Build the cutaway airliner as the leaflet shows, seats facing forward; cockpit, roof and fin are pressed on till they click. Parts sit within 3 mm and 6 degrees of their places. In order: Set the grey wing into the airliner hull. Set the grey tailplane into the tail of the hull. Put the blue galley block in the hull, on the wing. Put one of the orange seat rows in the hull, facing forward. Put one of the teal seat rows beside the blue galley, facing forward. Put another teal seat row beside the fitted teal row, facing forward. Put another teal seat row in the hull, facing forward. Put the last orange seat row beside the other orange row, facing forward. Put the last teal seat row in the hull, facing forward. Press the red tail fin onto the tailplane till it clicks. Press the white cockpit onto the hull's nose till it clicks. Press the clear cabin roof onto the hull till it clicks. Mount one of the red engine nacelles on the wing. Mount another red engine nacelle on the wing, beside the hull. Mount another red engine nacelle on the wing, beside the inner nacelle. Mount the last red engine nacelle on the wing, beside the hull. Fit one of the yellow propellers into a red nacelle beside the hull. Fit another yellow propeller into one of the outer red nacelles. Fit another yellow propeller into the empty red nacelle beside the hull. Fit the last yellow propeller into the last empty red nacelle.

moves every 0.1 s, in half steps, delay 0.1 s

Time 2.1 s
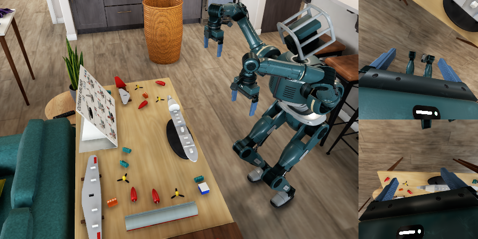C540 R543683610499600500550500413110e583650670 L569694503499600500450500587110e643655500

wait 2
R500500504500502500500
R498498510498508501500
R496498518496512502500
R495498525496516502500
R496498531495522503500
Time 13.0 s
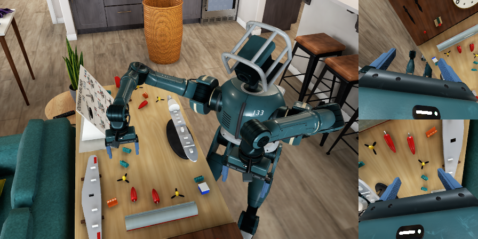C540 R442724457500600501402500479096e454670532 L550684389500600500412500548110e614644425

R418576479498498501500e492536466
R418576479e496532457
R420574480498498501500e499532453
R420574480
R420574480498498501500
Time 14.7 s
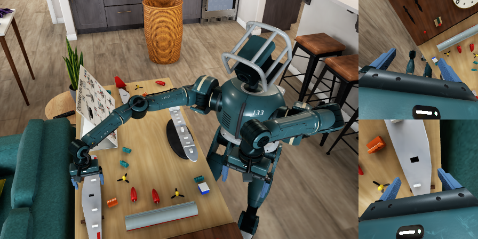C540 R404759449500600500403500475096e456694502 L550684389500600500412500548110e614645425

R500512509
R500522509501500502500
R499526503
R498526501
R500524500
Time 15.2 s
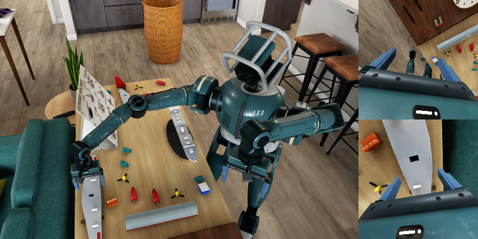C540 R404763450499600500403499475096e455695504 L550684389500600500412500548110e614645425

R500516500
R500510500
R500504500
hold
hold
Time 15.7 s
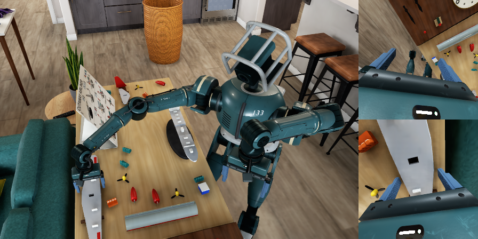C540 R404767450499600500403499475096e455697503 L550684389500600500412500548110e614645425

R500500500500500500472
hold
hold
hold
hold
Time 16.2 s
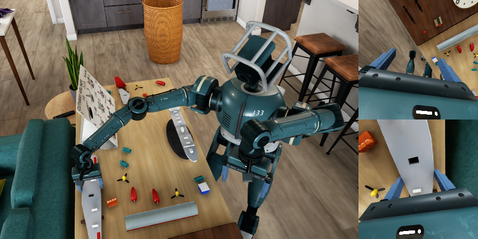C540 R404767450499600500403499475079e455697503 L550684389500600500412500548110e614645425

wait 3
R504480500500502500500
R515460499500504500500
R540442495500510500500
R568440493500516500500
R590442488500520500500
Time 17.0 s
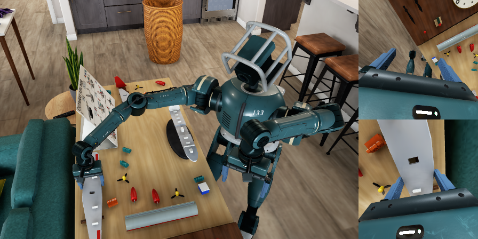C540 R407760449499600501402499478078e454691507 L550684389500600500412500548110e614645425

R602452489499522498500
R610460487499524498500
R612464486499526498500
R612468486499526498500
R614472485501526497500
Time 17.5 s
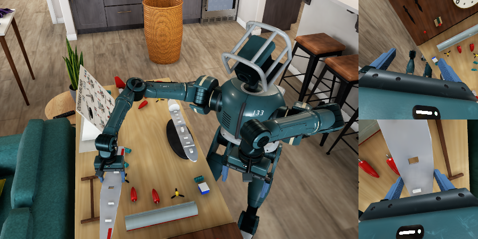C540 R433748446499600500400499499078e452680518 L550684389500600500412500548110e614645425

R615474484502526499500
R614476485500526500500
R614478485499526498500
R616480486499526498500
R614482485500526500500
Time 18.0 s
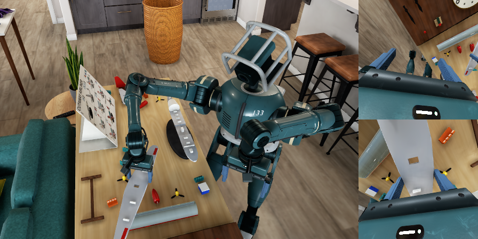C540 R463742442499600500403499522078e455674516 L550684389500600500412500548110e614645425

R614482485500526500500
R615482484499528498500e531466455
R614484485499526498500
R614484485500526500500
R613486488500526500500
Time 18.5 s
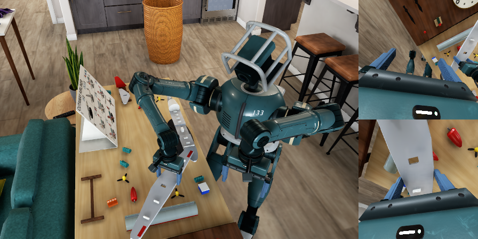C540 R493737438500600500411500545078e462666505 L550684389500600500412500548110e614644425

R614486487500526500500
R612486486498526501500
R598490486500524500500
R582492490499520498500e550478461
R559494493499514498500
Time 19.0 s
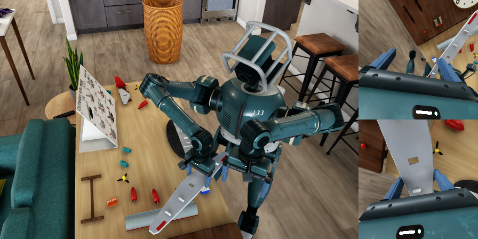C540 R521734435499600500423499564078e475660490 L550684389500600500412500548110e614644425

R540494495498508501500
R521498496500504500500
hold
hold
hold
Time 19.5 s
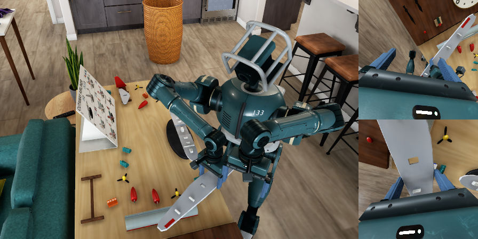C540 R531733433500600500428500570078e482657486 L550684389500600500412500548110e614644425

R500498500498500501500 B499500499
B495498493
B486494480
B476490465
B466487451
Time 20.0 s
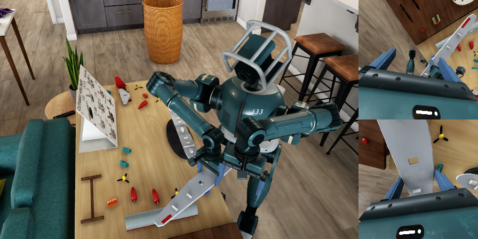C540 R528733439500600500431500572078e481657491 L546684393499600500414500551110e612644426

B458484439
B452482430
B449481425
B447481423
B448481424
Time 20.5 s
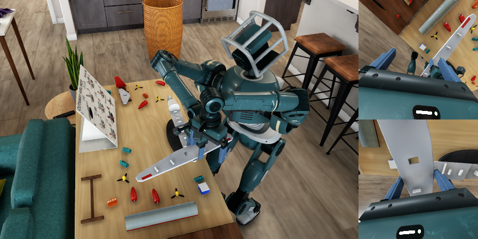C540 R517733473500600500447500585078e482657536 L525684425500600500426500568110e596644445

B450482428
B456484435
B463486445
B472489458
B480492471
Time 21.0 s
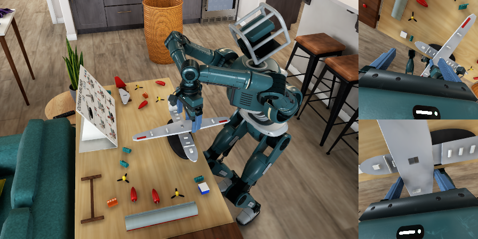C540 R514733516500600499469500595078e495657585 L510683468500600500445500584110e583644469

B491496486
hold
hold
hold
hold
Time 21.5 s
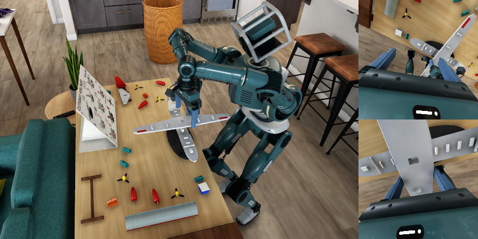C540 R514733524500600500474500597078e499657595 L507684476500600500450500586110e581644474

hold
hold
R500516500
R501534502
R501536502
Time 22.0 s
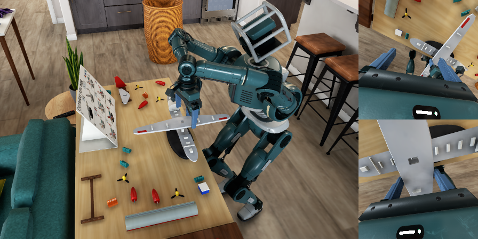C540 R514735525500600500475500597078e499657595 L508684477499600500450500586110e581644474

R501524502
R500514500
R500508500
R500504500
hold
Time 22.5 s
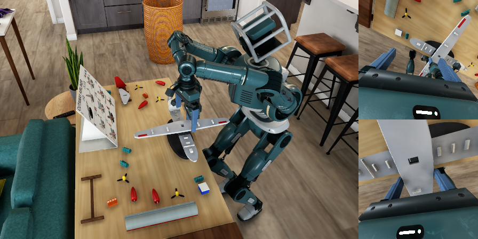C540 R514740525500600500474500597078e498660594 L508684477499600500450500586110e581644474

R500500500
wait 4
R500500500
R499502498
R499506498
R500510500
R500512500
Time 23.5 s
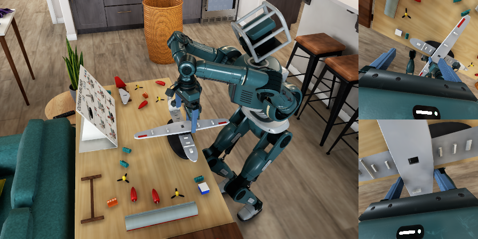C540 R514742525500600500474500597078e498660593 L508684477499600500450500586110e581644474

R500510500
R498510501499498498500
R498508501
R500506500
R502502499499502503500
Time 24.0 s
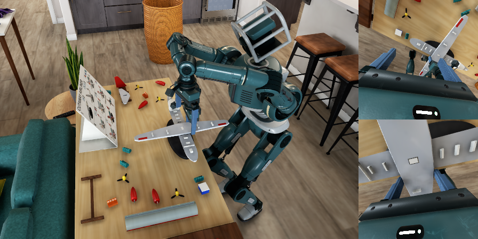C540 R514744525501600500474501596078e497662593 L508684477499600500450500586110e581644474

hold
R500500500500502500500
hold
R500502500500500500500
R500504500
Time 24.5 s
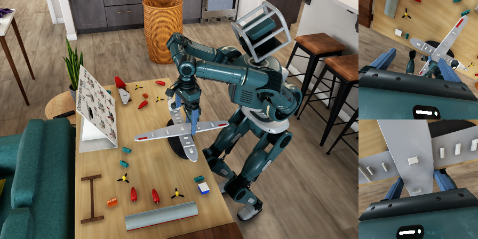C540 R514745525500600500475500597078e497662593 L508684477499600500450500586110e581644474

R500508500
R500508500
hold
R500502500
hold
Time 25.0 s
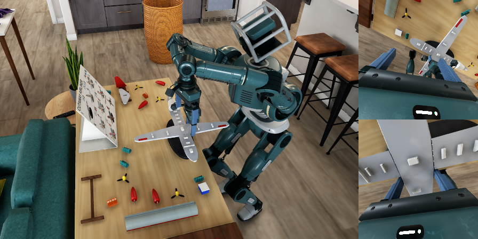C540 R514746525500600499475501597078e497663592 L508684477499600500450500586110e581644474

hold
hold
R500500500500500500512
hold
hold
hold
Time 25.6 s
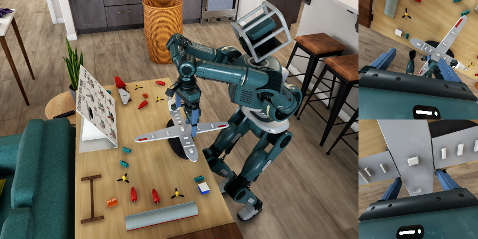C540 R514747525500600499475501597090e497663592 L508684477499600500450500586110e581644474

R500484500
R500456500
R497436504500498500500
R490434512500494500500
R474440529500486500500
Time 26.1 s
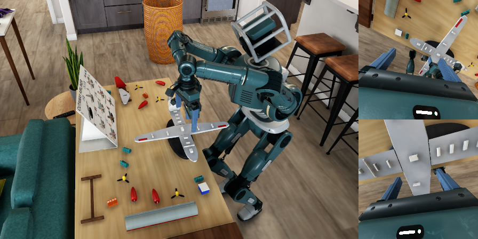C540 R514737525500600499474501596090e498660594 L508684477499600500450500586110e581644474

R449448550500474500500
R433460567500464500478
R425476578502458499500e485514590
R423488582502456499500e489520589
R423498582500456500500e491526585
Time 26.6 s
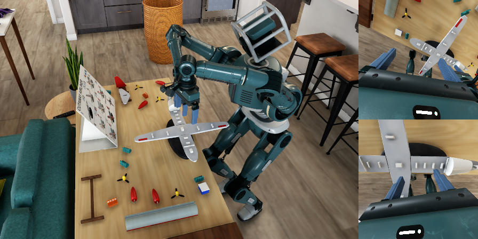C540 R499727541500600499448501585072e495660612 L508684477499600500450500586110e581644474

R423504579500456500500
R423508579500456500500
R422512580500458500500
R420514581501458502500
R422516580501456502500
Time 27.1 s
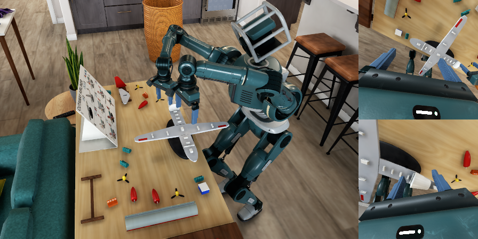C540 R479729562501600499420501560068e493668634 L508684477499600500450500586110e581644474

R423518579502456499500e508530552
R423522579500456500500e511522544
R423524579501456502500e511522539
R425524578501458502500
R423526579500458500500
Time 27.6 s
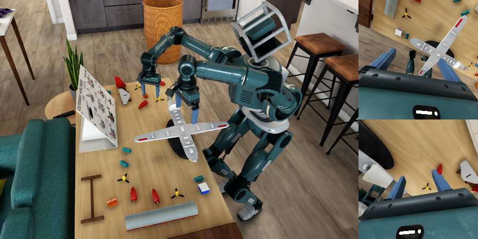C540 R461733580500600499404500529068e496676647 L508684477499600500450500586110e581644474

R424528576500458500500
R424528576500456500500
R426530575501456502500
R426534575501458502500
R426536575500458500500
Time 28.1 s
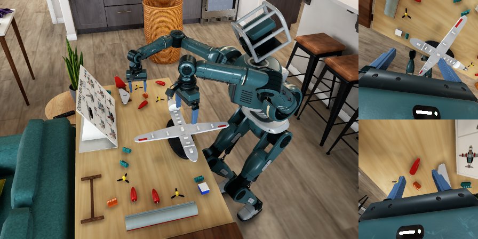C540 R439742603500600500401500488068e496683652 L508684477499600500450500586110e581644474

R425538574500458500500e488514481
R427540573501460502500
R429544572501460502500
R436548564498464501500
R446546552498470501500
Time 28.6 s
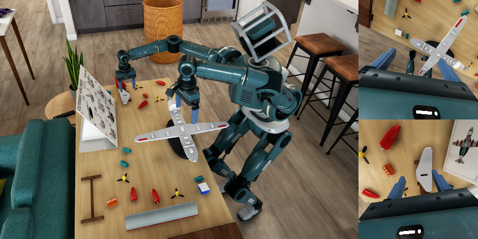C540 R421752623501600501411501454068e492688646 L508684477499600500450500586110e581644474

R459542539501478502500
R477532521501486502500
R488520508501492502500
R495510503
R498506501
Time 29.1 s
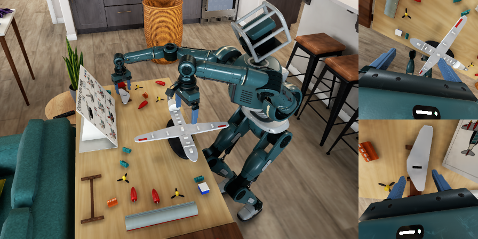C540 R414761630500600501419500441068e488696636 L508684477499600500450500586110e581644474

hold
hold
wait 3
R499510503
R500520504
R501522502
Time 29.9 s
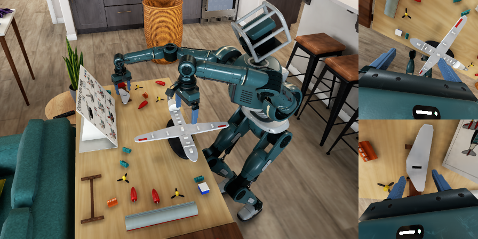C540 R414762631500600501419500441068e488697636 L508684477499600500450500586110e581644474

R500516500
R500512500
R500508500
R500504500
hold
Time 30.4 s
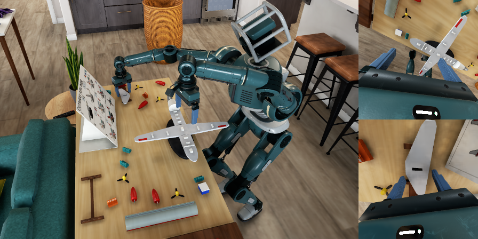C540 R414766631500600501419501441068e488699635 L508684477499600500450500586110e581644474

R500500500500500500476
hold
hold
hold
hold
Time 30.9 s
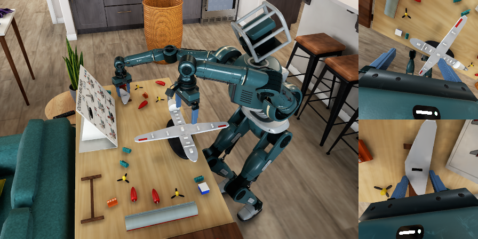C540 R414766631500600501419501441055e488699635 L508684477499600500450500586110e581644474

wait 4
R509484495500506500500
R520466490500512500500
R541452479500526500500
R564450467500538500500
R580448459500546500500
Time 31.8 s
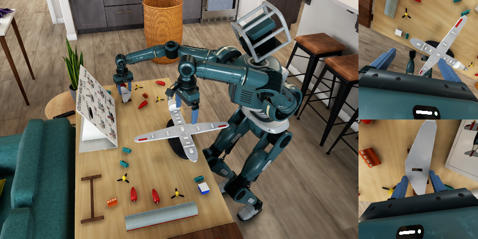C540 R418760629500600501414500449055e490694643 L508684477499600500450500586110e581644474

R589450455499552498500e542468566
R594452450499556498500
R595454449499558498500
R595458449499558498500
R595460449499558498500
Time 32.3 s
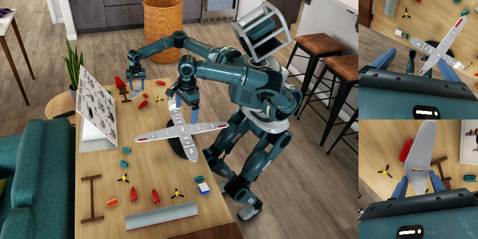C540 R440748617499600500400499492055e501687660 L508684477499600500450500586110e581644474

R597462449499558498500
R597464449499560498500
R597468449501560497500
R599470448499560498500
R599476448499560498500e501484497
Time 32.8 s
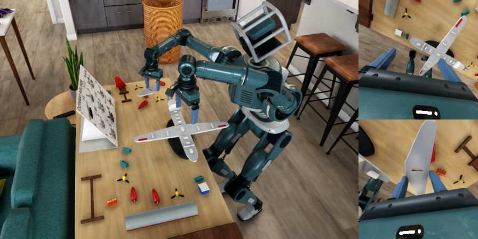C540 R464738603499600500410499544055e506687666 L508684477499600500450500586110e581644474

R599480448500560500500e497476490
R588492453501552497500
R574504460499544498500
R547512474499530498500
R525516487499516498500
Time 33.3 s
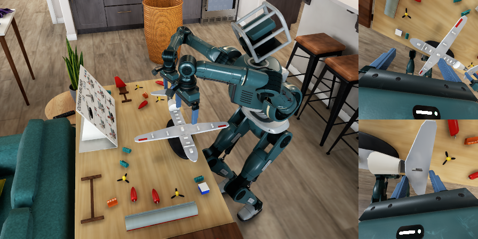C540 R488735591499600500440500580055e505682664 L508684477499600500450500586110e581645474

R510514493499508498500
R503510496
R502504499
R500502500
R500500500
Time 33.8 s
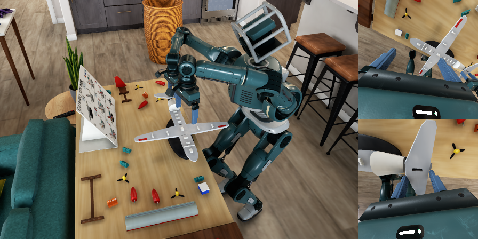C540 R491738589500600499447501585055e504682663 L508684477499600500450500586110e581645474

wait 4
R500502500
R500506500
R501508502
R500506500
R500506500
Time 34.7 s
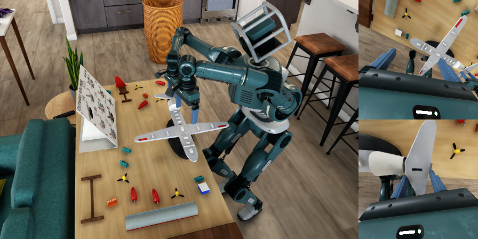C540 R491739589500600499447501585055e504683663 L508684477499600500450500586110e581645474

hold
R500506500
R502508499
R502510499
R500512500
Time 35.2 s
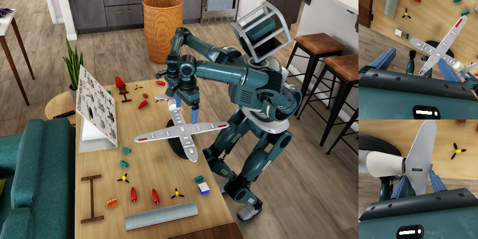C540 R492740589500600499447501585055e504683663 L508684477499600500450500586110e581645474

R500512500
R500512500
R500510500
R500506500
R500504500
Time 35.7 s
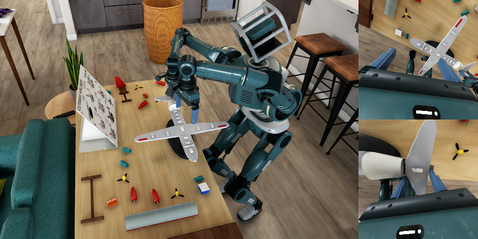C540 R492743589500600499447501585055e504684663 L508684477499600500450500586110e581645474

R500504500
hold
hold
hold
R500500500500500500510
R500500500500500500508
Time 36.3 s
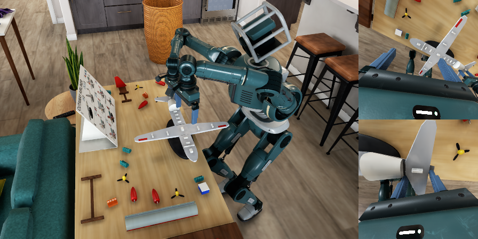C540 R492744589500600499447501585055e504684663 L508684477499600500450500586110e581645474

hold
hold
R500488500 L503508496500500500460
R500464500 L508522489500502500460
R495448503 L518544478500504500460
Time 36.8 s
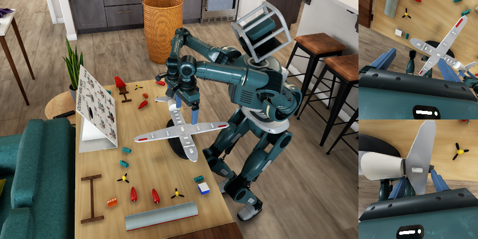C540 R492742589500600499447501585063e504684663 L508685476499600500450500586104e581645474

R482450514 L524564468500506500460e527524448
R466466531 L528580459500506500465e532534439
R445488550 L529590456500506500500
R431508562500498500491 L532594457500508500500
R424522567 L531596460500508500500e530550444
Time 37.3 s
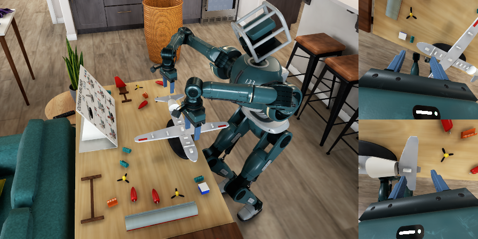C540 R483734596500600499447501585063e507685667 L515704467499600500454500589059e588651462

R427530564 L529594461500506500500e528560445
R427538564 L529596461502506499500e526556453
R429542563501498502500 L529598461502506499500e526550462
R431544562 L527598464500506500500e524556463
R432548561 L525602465500506500500e520562465
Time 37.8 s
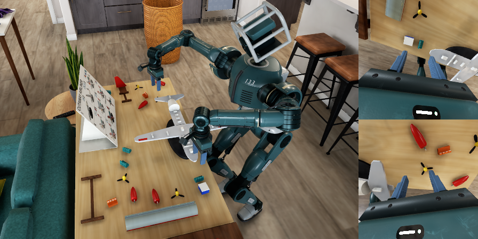C540 R464743613500600499445501584054e511691672 L522729457500600500460500592056e596664449

R433550558501498502500 L522602469500506500500e516552474
R438552554 L520596472
R448550544 L513584482500504500500
R463544532 L510568488e501538488
R478534518500500500500 L504546494e502534490
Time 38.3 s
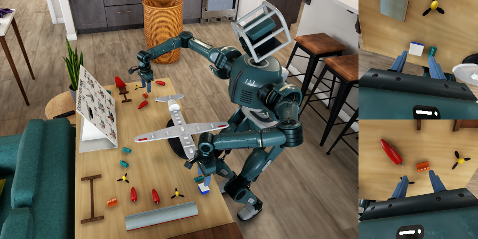C540 R449756627500600500445500583054e510693671 L527753450500600501464499593056e599677443

R489522510 L501526497e504522494
L500514500
L500506500
R499500498
hold
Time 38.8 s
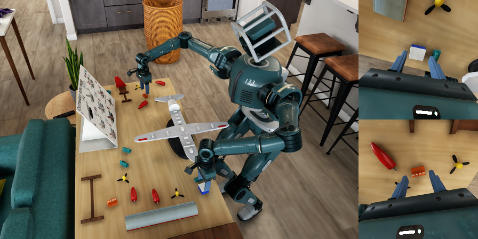C540 R447760629500600500445500583054e509693670 L528759450500600500464500593056e599682442

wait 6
R499500498
hold
hold
hold
L501510497
L503522496499500498500
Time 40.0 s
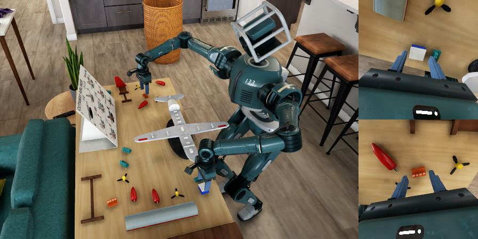C540 R447760629500600500445500583054e508693670 L528759450500600500464500593056e599682442

L503530496
L500530500
L500528500
L500524500
L499516498
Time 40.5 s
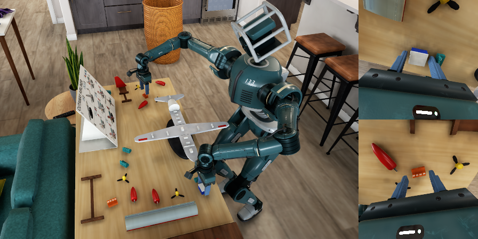C540 R447760629500600500445500583054e508693670 L528766449501600500464500593056e598685442

L500508500
L500504500
hold
hold
L500500500500500500474
hold
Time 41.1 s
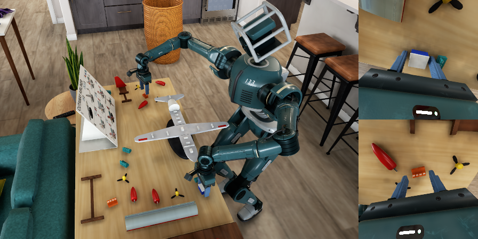C540 R447760629500600500445500583054e508693670 L528768449501600500464500593056e597686442

hold
hold
hold
hold
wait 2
L500478500
